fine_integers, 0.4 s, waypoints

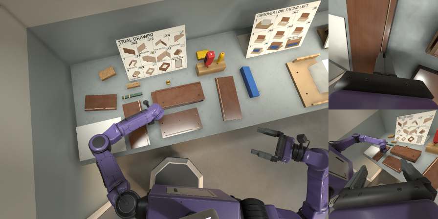R 358 -268 1232, 29 88 -39, 90 -38 -20, 94. L 474 262 842, -13 37 -92, 29 -87 -39, 4. Base. Camera 274 109 2008, 24 3 -97, 7 -100 -1
35788,-26817,123242,-18576,-10576,-10479,9400,47384,26215,84236,-27054,-4358,913,418,0,0,0

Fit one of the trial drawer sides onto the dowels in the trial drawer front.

35791,-26807,123243,-18578,-10573,-10479,9400,47381,26267,84775,-27045,-4366,920,1700,-1,0,5
